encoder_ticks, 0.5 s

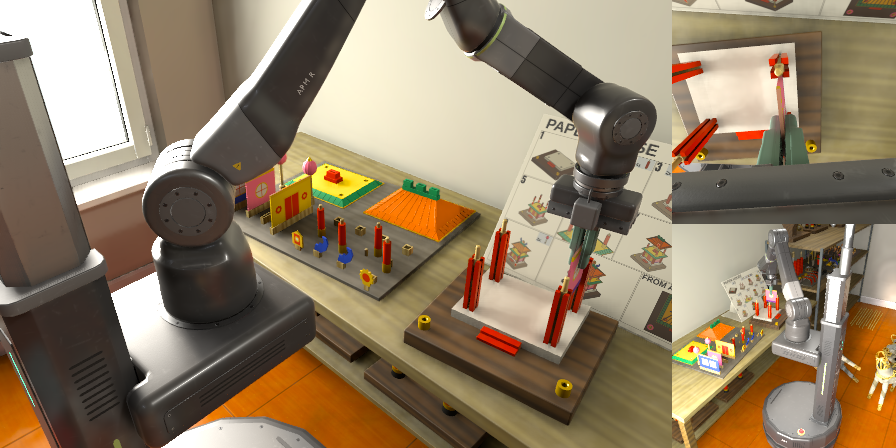R joints 38 48 74 1 57 -44, 467 -401 182, 2 0 -100, 9 -100 0, 3. Torso joints 416. Base. Camera -261 -605 651, 61 61 -52, 70 -72 -2
2482,2594,2893,2055,2695,1548,3,416,0,0,2048

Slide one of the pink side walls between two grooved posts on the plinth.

2482,2645,2907,2055,2629,1547,0,416,0,0,2048
